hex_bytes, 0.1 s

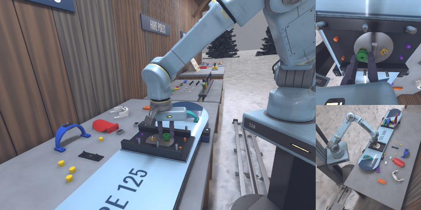R -1 246 466, 0 100 1, -99 0 13, 24. Base. Camera 325, -2 30 95, 100 7 0

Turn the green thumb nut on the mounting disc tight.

7E67FB8017F880BA6AFFF800800800
